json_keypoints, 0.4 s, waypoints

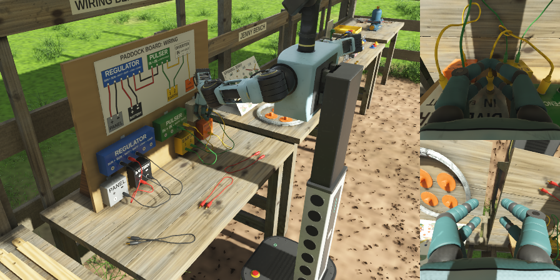R 295 -403 238, 7 2 -100, -18 98 1, 36, tips 19 -26 131, 19 26 131, -19 26 131, -19 -26 131. L 540 -14 205, 1 -1 -100, 0 100 -1, 0, tips 19 4 130, 19 -5 132, -19 -11 129, -19 12 130. Base. Camera -414 1303 992, 50 -71 -49, -83 -56 -2
{"right": {"points": [286.8, -405.3, 357.8, 299.9, -430.7, 237.9, 290.0, -375.5, 238.2], "thumb": [18.7, -26.2, 131.0], "index": [18.6, 26.0, 131.0], "middle": [-18.6, 25.8, 131.2], "ring": [-18.6, -25.8, 131.2]}, "left": {"points": [539.2, -12.8, 324.5, 540.4, -3.6, 204.5, 540.5, -23.6, 204.6], "thumb": [19.0, 3.7, 130.0], "index": [18.6, -5.0, 132.0], "middle": [-18.6, -10.5, 129.4], "ring": [-18.6, 11.8, 130.2]}, "base": [0.0, 0.0, 0.000]}

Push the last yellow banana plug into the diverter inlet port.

{"right": {"points": [288.9, -403.9, 357.8, 301.5, -429.5, 238.0, 291.7, -374.4, 238.2], "thumb": [18.7, -26.4, 131.1], "index": [18.6, 26.1, 130.9], "middle": [-18.6, 24.9, 131.0], "ring": [-18.6, -24.9, 131.1]}, "left": {"points": [552.9, -12.8, 324.5, 554.8, -3.4, 204.5, 554.9, -23.4, 204.6], "thumb": [18.4, -25.6, 108.6], "index": [18.6, 39.3, 90.4], "middle": [-18.6, 29.2, 97.7], "ring": [-18.6, -29.3, 97.4]}, "base": [0.1, -0.6, 0.000]}
